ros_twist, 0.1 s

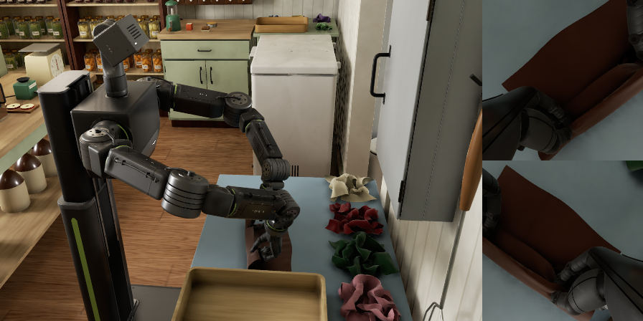R 475 -186 802, -80 6 -60, 61 9 -79, 0, tips 13 34 104, 20 44 104, 5 44 104, -8 34 53, -18 33 48. L 450 -45 792, -77 -20 -61, -61 -8 79, 0, tips 13 -38 102, 19 -48 105, 5 -46 104, -9 -36 47, -18 -35 43. Base. Camera 596 -1253 1675, -13 87 -47, 99 13 -3

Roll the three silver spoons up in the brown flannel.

right_twist: {linear: {x: 0.000, y: 0.000, z: 0.000}, angular: {x: 0.00, y: 0.00, z: 0.00}}
right_gripper: {position: 0.000}
right_thumb: {thumb_x: -0.007, thumb_y: -0.046, thumb_z: 0.025}
right_index: {index_x: 0.005, index_y: 0.020, index_z: 0.013}
right_middle: {middle_x: 0.001, middle_y: 0.022, middle_z: 0.011}
right_ring: {ring_x: 0.000, ring_y: 0.000, ring_z: 0.000}
right_little: {little_x: 0.000, little_y: 0.000, little_z: 0.000}
left_twist: {linear: {x: 0.000, y: 0.000, z: 0.000}, angular: {x: 0.00, y: 0.00, z: 0.00}}
left_gripper: {position: 0.000}
left_thumb: {thumb_x: 0.000, thumb_y: 0.000, thumb_z: 0.000}
left_index: {index_x: 0.000, index_y: 0.000, index_z: 0.000}
left_middle: {middle_x: 0.000, middle_y: 0.000, middle_z: 0.000}
left_ring: {ring_x: 0.000, ring_y: 0.000, ring_z: 0.000}
left_little: {little_x: 0.000, little_y: 0.000, little_z: 0.000}
cmd_vel: {linear: {x: 0.000, y: 0.000}, angular: {z: 0.00}}
